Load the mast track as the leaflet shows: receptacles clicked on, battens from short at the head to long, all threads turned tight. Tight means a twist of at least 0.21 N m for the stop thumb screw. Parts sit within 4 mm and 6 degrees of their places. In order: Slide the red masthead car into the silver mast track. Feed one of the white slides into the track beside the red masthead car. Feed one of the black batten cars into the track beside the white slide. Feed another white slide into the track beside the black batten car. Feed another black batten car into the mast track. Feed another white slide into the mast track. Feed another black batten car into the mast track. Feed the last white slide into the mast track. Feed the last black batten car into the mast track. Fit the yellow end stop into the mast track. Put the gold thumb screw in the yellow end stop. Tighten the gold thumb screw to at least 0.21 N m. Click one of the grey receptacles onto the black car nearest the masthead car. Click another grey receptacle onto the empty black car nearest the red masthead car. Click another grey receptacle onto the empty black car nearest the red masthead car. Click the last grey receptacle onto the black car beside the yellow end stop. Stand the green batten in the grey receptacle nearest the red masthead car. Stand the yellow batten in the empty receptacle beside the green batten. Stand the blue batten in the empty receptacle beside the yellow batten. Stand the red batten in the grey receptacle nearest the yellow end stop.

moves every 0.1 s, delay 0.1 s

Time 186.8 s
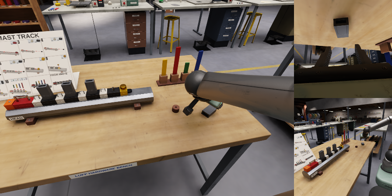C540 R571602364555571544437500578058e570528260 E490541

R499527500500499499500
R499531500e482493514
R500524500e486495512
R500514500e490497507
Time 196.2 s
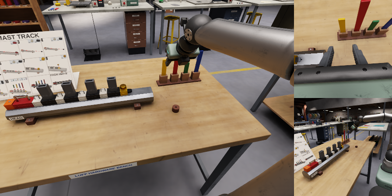C540 R533575397487577563598500520046e574530275 E490541

R545521533498501500500e522517528
R541523535499500499500e520520530
R535523535499500499500
R527521531
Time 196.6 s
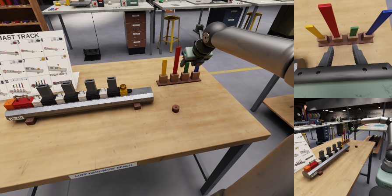C540 R552584412487579561598500520046e583538288 E490541

R516515524
R508508515
R503504507
hold
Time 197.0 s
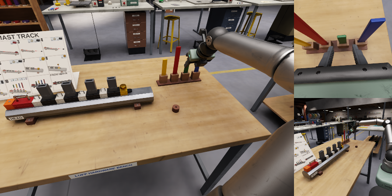C540 R558590421488579560598500520046e587545298 E490541

hold
hold
hold
R498506505
R496515511
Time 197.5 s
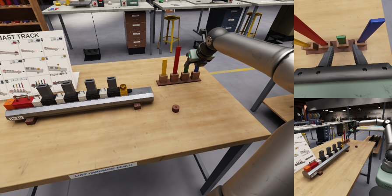C540 R558590421488579560598500520046e587545298 E490541

R495522516499500500500
R495523517
R496518514
R498511508
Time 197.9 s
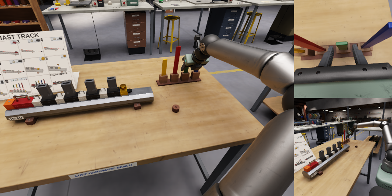C540 R556600428488579560598500520046e587549305 E490541

R499505503
R500501501
hold
R500500500500500500460
R500500500500500500460
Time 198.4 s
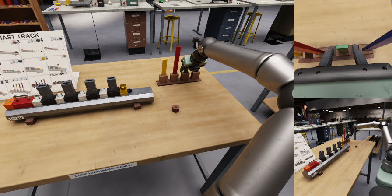C540 R556602430488579560598500520046e587550307 E490541

R500500500500500500460
hold
hold
R500501500500500500465
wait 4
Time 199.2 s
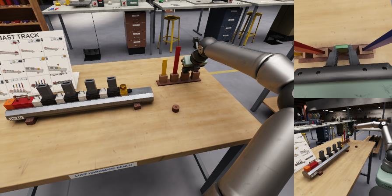C540 R556602430488579560598500520023e587550307 E490541

R500495500
R500488500
R499477501
R499469500
R499465497
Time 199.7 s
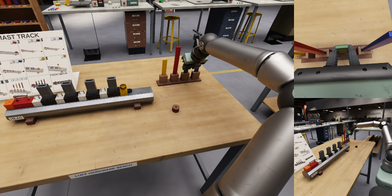C540 R556595430488579560598500520023e585548307 E490541

R498464493
R491462482
R482462473
R470467468
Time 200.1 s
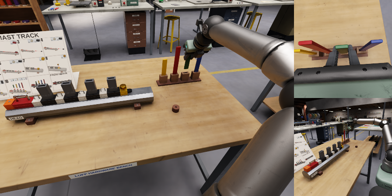C540 R554580426488579560598500520023e583545303 E490541

R460474466
R453479466500500500500
R449483468
R447486470
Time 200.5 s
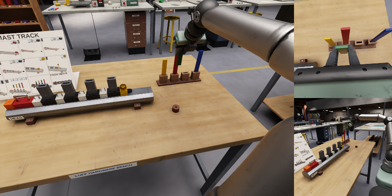C540 R538568411488579560598500519023e574534291 E490541

R446488471e474485484
R444490472e474487487
R443492474e471488488
R444493475e470490490
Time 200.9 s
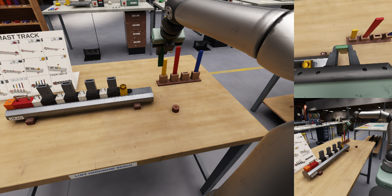C540 R514563398488579560598500519023e562527283 E490541

R445493476e470492491
R444494476e467493492
R445496478e465493492
R457497483e471495493
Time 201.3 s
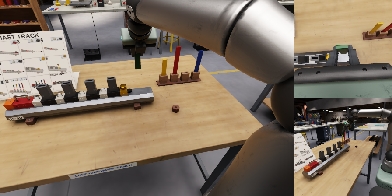C540 R489560387488579560598500519023e548523279 E490541

R473498489
R480499493
R480499493
R480497492e469499483
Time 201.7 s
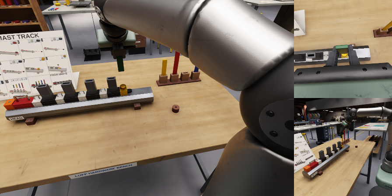C540 R474559382488579560598500519023e536522276 E490541

R476497490e453501475
R459498486
R445501484
R440502482
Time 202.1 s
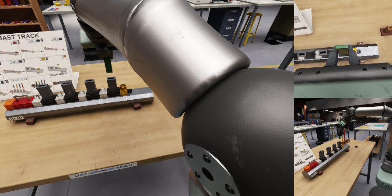C540 R461558377488579560598500519023e517522267 E490541

R440501482
R439501483
R440502485
R441503488
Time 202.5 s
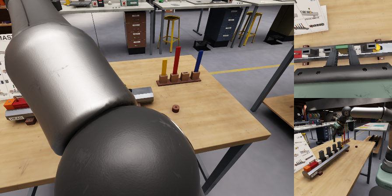C540 R431559368489579560598500519023e491531264 E490541

R442505492e455527509
R444508498
R451510503
R466509507
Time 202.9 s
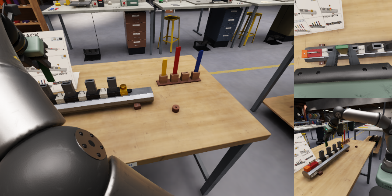C540 R409561366489579560598500519023e476541269 E490541

R480506507
R492503504
hold
hold
